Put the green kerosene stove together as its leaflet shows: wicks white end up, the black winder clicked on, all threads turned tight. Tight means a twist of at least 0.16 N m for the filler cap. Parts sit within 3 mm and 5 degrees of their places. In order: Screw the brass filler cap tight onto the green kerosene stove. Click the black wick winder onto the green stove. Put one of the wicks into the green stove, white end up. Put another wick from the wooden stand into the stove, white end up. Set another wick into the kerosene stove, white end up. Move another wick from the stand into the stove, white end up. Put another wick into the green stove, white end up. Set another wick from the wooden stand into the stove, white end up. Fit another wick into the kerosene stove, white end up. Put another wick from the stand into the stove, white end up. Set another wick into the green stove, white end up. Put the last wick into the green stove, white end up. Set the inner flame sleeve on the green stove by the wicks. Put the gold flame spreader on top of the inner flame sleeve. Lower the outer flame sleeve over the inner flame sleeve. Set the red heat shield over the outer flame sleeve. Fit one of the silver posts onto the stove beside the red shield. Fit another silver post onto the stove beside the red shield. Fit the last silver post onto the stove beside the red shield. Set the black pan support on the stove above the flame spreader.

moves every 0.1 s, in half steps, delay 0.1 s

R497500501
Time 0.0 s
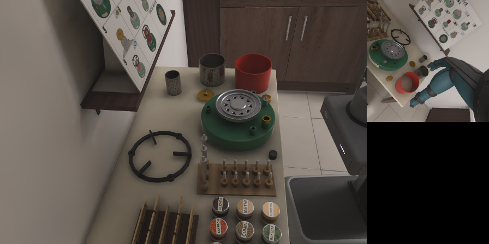C545 R582601480500600500400500501080t513490603i520589604m505590605e641575416

hold
Ri501500500
Rm501500500
Ri502500500m502500500
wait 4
R498502499i500499500
R491516495t500506501i500491501m500494500
R483538489500498500500t500511501i500486501m500488500
R470576478500496500500t500512501i500487500m500488500
R458612470500492500500t500512500i500490500m500488500
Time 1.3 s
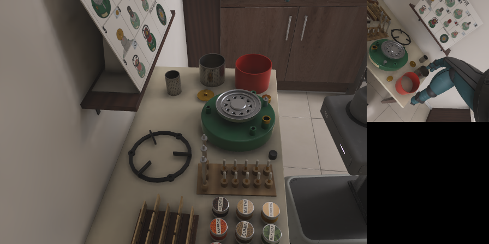C545 R581603480500600500400500501074t513495604i520580605m505584605e642575415

R450638463500490500500t500509500i500495500m500495500
R446652461500488500500t500505500i500497500m500495500
R450658463500488500500t500503500i500498500m500498500
R451660465500488500500t500512499i500493500m500493499
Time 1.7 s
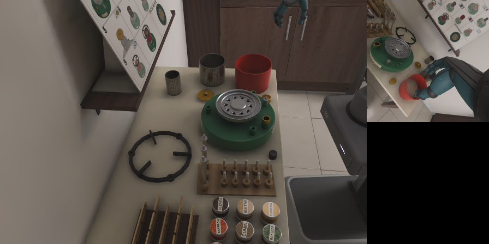C545 R573623474500600500400500495052t513507605i520571605m505573605e643575414

R457662467500488500500t500501500i500499500m500499500
R460662470500488500500i500501500m500499500
R465666474500488500500i500503500
R471664479502488501500
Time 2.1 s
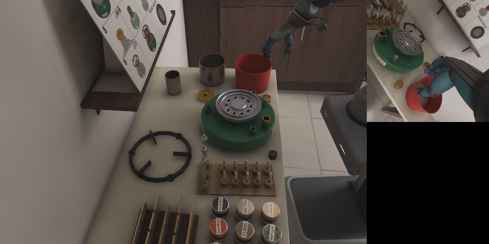C545 R566650468500600499401500488045t513511605i520568605m505570605e639574421

R480652486502490501500
R486634491
R493600495500496500500
R496570499
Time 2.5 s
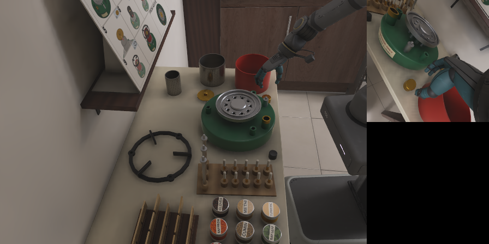C545 R562676465500600500402500482048t513509605i520569605m505570605e628575434

R497536501500498500500
hold
hold
R500500500
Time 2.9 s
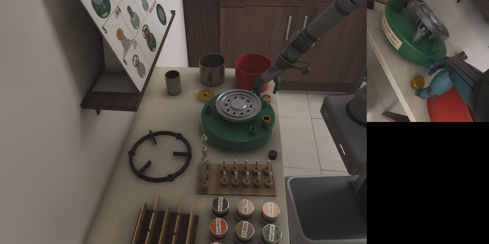C545 R562685465500600499402500481048t513509605i520569605m505570605e623577440

hold
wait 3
R498504499e504502508
R498510499502500501500
R499514497
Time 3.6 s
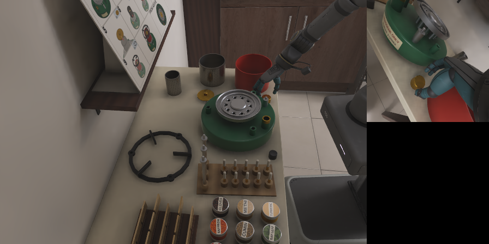C545 R562685465500600500402500481048t513509605i520569605m505570605e623577441

R500514500
R500514500
R500514500
R498516499
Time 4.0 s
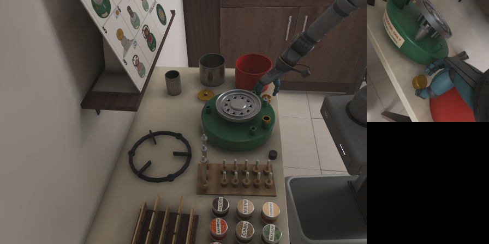C545 R562687465500600500402500481048t513509605i520569605m505570605e623578442

R498514499
hold
hold
hold
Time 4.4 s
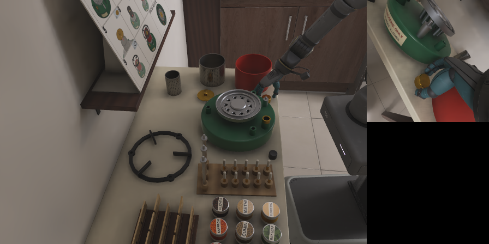C545 R562690465500600500402500481048t513509605i520569605m505570605e621578444

R500500500t500502500i500498500m500498500
R502502501t500508500i500493500m500493500
Rt500512500i500488500m500488500
Rt500511500i500488500m500488500
Rt500501500i500499500m500499500
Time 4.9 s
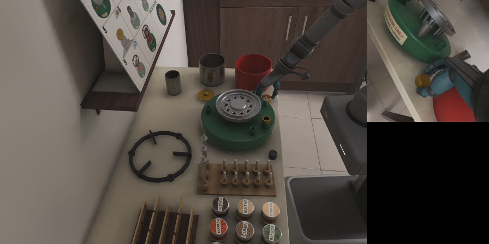C545 R562690465500600500402500481035t513515605i520563605m505563605e621579445

Rt500505499i500499499m500500499
Rt501512497i499496498m500497498
Rt501514497i499494499m500494498
R498492499i499493499
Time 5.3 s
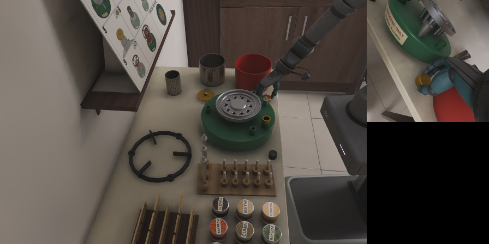C545 R562690465500600500402500481029t513519604i520560605m505561605e621579445

R500478500t501513497i499491499m500492498
R498452499t501514497i499491498
R499426502
R497404501
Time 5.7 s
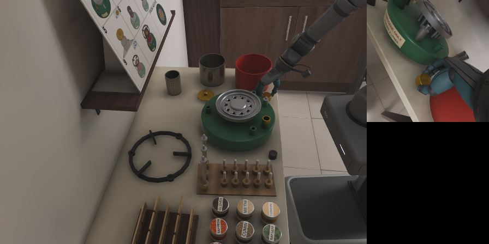C545 R562685465500600500402500481028t513519604i520559605m505560605e623577442

R499394502
R500394500
R500400500
R500416500
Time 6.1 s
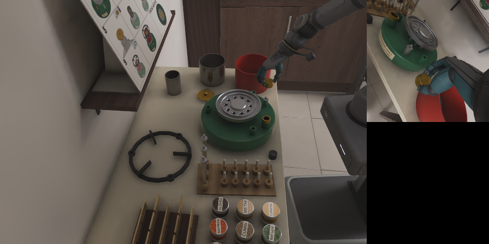C545 R562668465500600501402500481028t513519605i520559605m505559605e631574431

R500438500
R500462500
hold
hold
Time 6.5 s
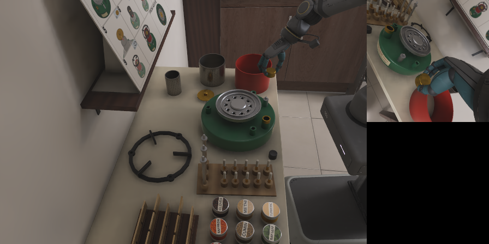C545 R562658465500600501402500481028t513519605i520559605m505559605e636574425

R497498501
hold
hold
hold
hold
R497500501
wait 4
B501493497
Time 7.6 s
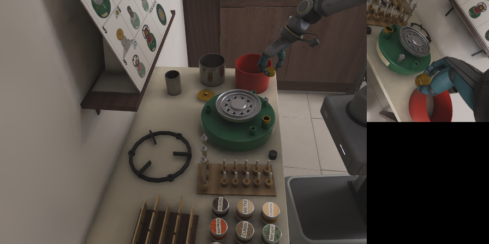C545 R562658465500600500402500481028t513519605i520559605m505559605e636574425

B504481493
B507467488
B509455483
B510445479
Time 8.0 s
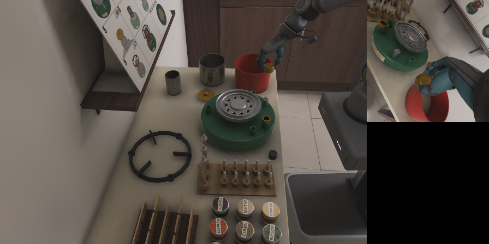C545 R561658473500600501402500483028t513519605i520559605m505559605e635574432

B511438476
B512434475
B512434475
B511438477
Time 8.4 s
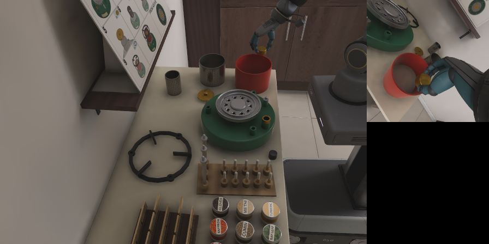C545 R561658503500600500401500489028t513519605i520559605m505559605e631574457

B510446479
B508456483
B506468487
B504482493
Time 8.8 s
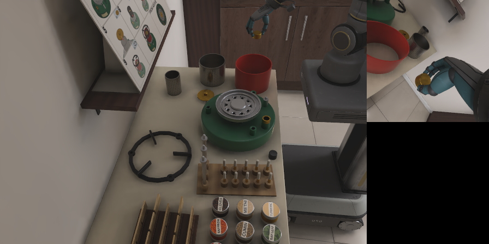C545 R562658531500600500400500495028t513519605i520559605m505559605e629574480

hold
hold
hold
hold
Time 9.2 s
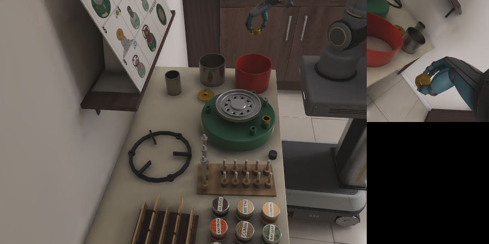C545 R562658536500600500400500496028t513519605i520559605m505559605e629574485

hold
R494496481500496500500
R489492455500488500500
R479488411500474500500
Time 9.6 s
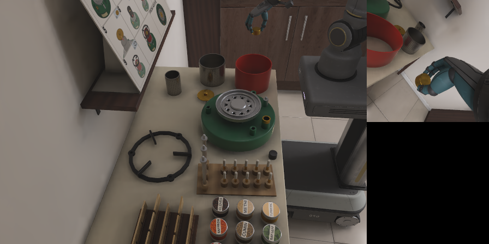C545 R562658536500600500400500496028t513519605i520559605m505559605e629574485

R471486375500462500500
R467486345500450500500
R468486331498442499500
R471488328498434499500
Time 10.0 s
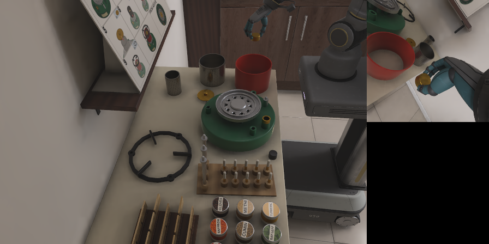C545 R558656518500600501403500478028t513519605i520559605m505559605e633574478

R474488327498428499500
R476490325498424499500e503500499
R479490324498422499500
R481492325498422499500
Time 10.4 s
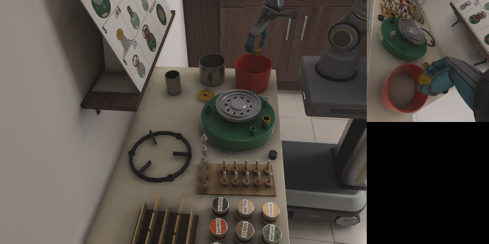C545 R553654489500600501418501442028t513519605i520559605m505559605e637575475

R482494323497424501500
R485496324497424501500
R488500323498426499500
R490504322496430499500
